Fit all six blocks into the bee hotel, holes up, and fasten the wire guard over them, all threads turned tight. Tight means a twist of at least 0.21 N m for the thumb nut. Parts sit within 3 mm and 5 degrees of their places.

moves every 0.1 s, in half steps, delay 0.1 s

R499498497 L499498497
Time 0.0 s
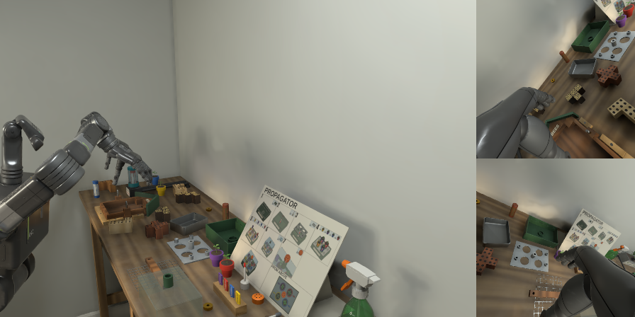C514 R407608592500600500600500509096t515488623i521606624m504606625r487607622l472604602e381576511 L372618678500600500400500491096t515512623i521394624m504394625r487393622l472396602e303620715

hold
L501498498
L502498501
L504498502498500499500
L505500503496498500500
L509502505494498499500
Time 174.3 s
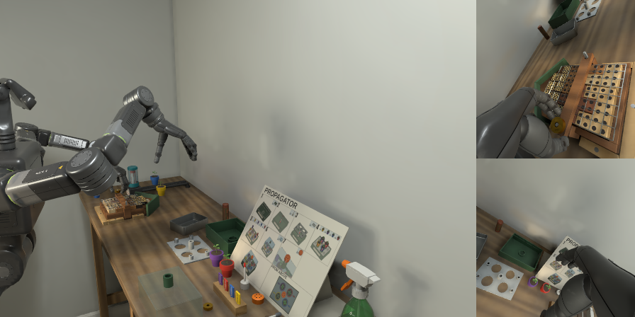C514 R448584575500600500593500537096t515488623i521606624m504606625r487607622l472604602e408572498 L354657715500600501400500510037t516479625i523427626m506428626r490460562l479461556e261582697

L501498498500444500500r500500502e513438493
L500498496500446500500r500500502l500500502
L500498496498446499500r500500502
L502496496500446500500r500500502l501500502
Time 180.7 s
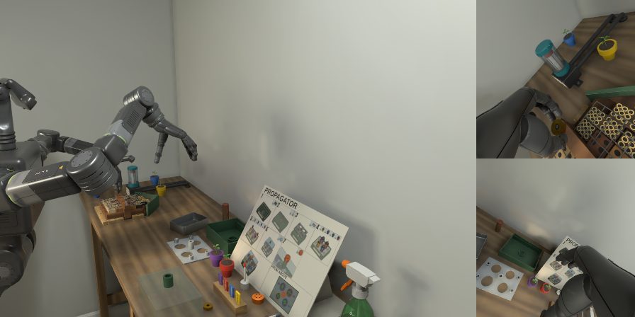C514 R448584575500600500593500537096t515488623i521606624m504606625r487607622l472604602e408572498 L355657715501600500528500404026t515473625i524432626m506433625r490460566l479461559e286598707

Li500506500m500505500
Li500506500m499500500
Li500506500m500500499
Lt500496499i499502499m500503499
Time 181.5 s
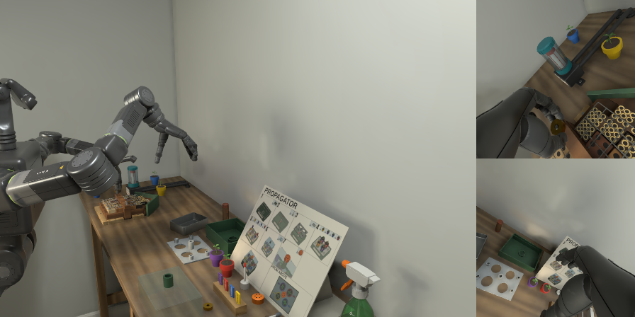C514 R448584575500600500593500537096t515488623i521606624m504606625r487607622l472604602e408572498 L355658715500600500514500401019t516473624i524439625m506437625r490460564l479460558e283595706

L496500495498622499500t498490498i499506499r500500497
L495500497498620499500t497489497i499507498m499506497r500500497l501499498
L495500497498604499500i499508498m499507497r500500497l500500498
L496498498501578498500l500500498
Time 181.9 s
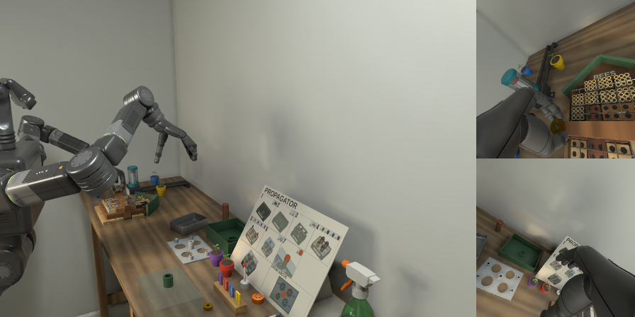C514 R448583575500600500593500537096t515488623i521606624m504606625r487607622l472604602e408572498 L355658714499600500439499421019t517471624i524439626m506437625r490460561l479460555e267577700

L497498501501554498500r500499497l500500498
L496498500500544500500l500499498
L496498500500542500500
L496500500500542500500e530454495
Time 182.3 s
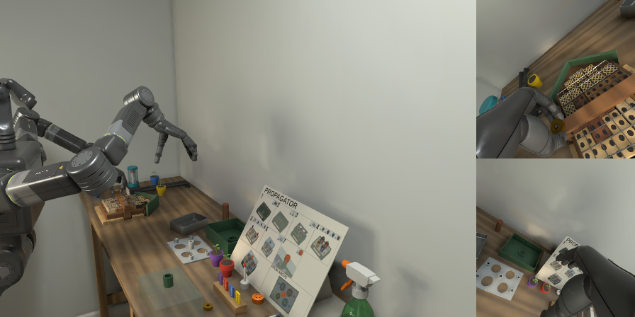C514 R448584575500600500593500537096t515488623i521606624m504606625r487607622l472604602e408572498 L355657714500600500411500454018t516471624i524439626m506436625r491459557l479460552e266569696

L497500501500540500500m500508497r499499499l500499499
L496498503500538500500e511490501
L496498503500536500500
L496498503501536498500t498490497r500498499
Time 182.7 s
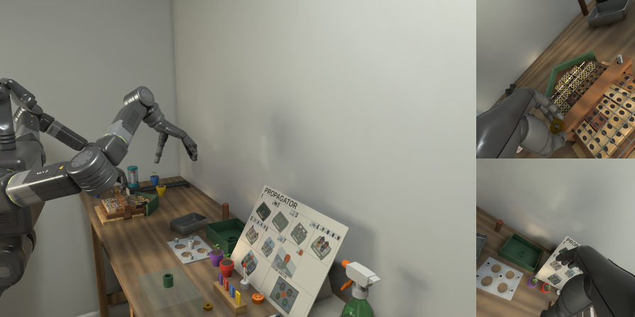C514 R448584575500600500593500537096t515488623i521606624m504606625r487607622l472604602e408572498 L354657714500600500402499479018t516471624i524439626m506436625r490458556l478458551e269564696

L497498501500536500500
L500498500500536500500
L500498500500538500500
L499498502500556500500
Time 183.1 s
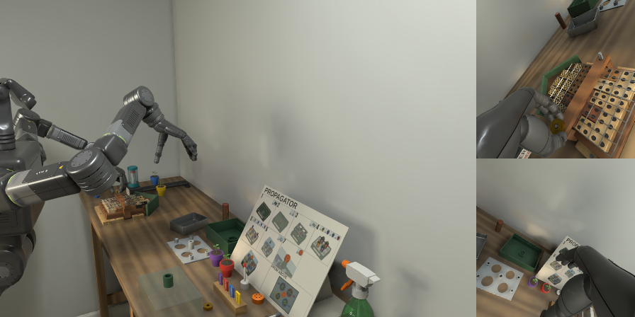C514 R448583575500600500593500537096t515488623i521606624m504606625r487607622l472604602e408572498 L354658714500600500400500506018t516472624i524440626m506437625r490457555l478458551e265575698

L499498502500580500500
L500498500500602500500
L502498501500616500500
L502498501500622500500
